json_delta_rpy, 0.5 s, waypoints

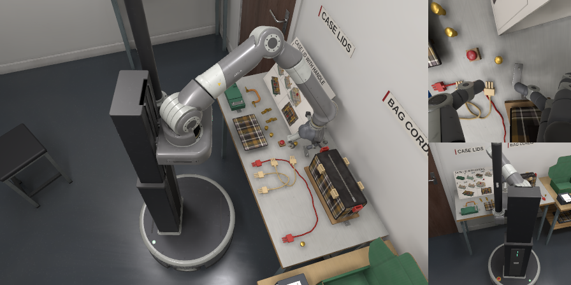R 588 123 878, -14 0 -99, 99 1 -14, 60, tips 0 -42 167, 30 124 158, 0 41 169, -30 124 158. Base. Camera 189 -691 2164, -1 54 -84, 100 1 -1

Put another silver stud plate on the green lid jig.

{"arm": {"position": {"x": 36.7, "y": 6.4, "z": -1.5}, "rotation": {"roll": 0.0, "pitch": -7.5, "yaw": 0.0}, "grip": 0.21, "thumb": {"thumb_x": 0.0, "thumb_y": 13.0, "thumb_z": -9.0}, "index": {"index_x": 0.0, "index_y": 1.0, "index_z": -0.6}, "middle": {"middle_x": 0.0, "middle_y": -16.5, "middle_z": -8.9}, "ring": {"ring_x": 0.0, "ring_y": 1.0, "ring_z": -0.6}}}
